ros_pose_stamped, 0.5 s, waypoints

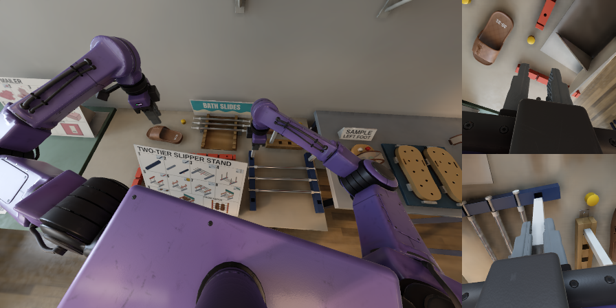R 468 17 162, 0 -1 -100, 97 26 0, 15. L 380 380 322, 0 0 -100, -87 -50 0, 26. Base. Head 17 63. Camera 110 19 749, 43 13 -89, 30 -96 0
right_pose: {position: {x: 0.4681, y: 0.0172, z: 0.1618}, orientation: {x: 0.609, y: 0.793, z: -0.001, w: 0.003}}
right_gripper: {position: 0.0153}
left_pose: {position: {x: 0.3798, y: 0.3802, z: 0.3223}, orientation: {x: 0.865, y: -0.502, z: -0.001, w: 0.001}}
left_gripper: {position: 0.0258}
base: {forward: 0.0000, left: 0.0000, turn_left: 0.000}
head: {pan: 0.300, tilt: 1.100}

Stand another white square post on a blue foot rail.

right_pose: {position: {x: 0.4681, y: 0.0175, z: 0.1312}, orientation: {x: 0.609, y: 0.793, z: -0.001, w: 0.003}}
right_gripper: {position: 0.0003}
left_pose: {position: {x: 0.3792, y: 0.3798, z: 0.3222}, orientation: {x: 0.863, y: -0.505, z: -0.001, w: 0.000}}
head: {pan: 0.297, tilt: 1.099}
